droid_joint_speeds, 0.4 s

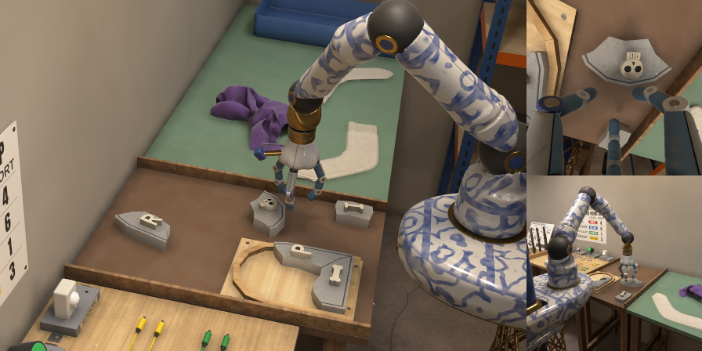R joints -15 44 -39 114 43 39 45, 464 -114 74, -1 0 -100, -11 -99 0, 59, tips 0 -37 147, 33 19 147, -32 19 147. Torso joints 580. Base. Camera 322 1435 1083, 12 -84 -53, -98 -19 9

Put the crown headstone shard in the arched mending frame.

[0.00, 0.00, 0.00, 0.00, 0.00, 0.00, 0.00, 0.58, 0.000, 0.000, 0.000, 0.000, 0.000, 0.000, 0.000, 0.000, 0.000, 0.000, 0.092, -0.004, -0.015]
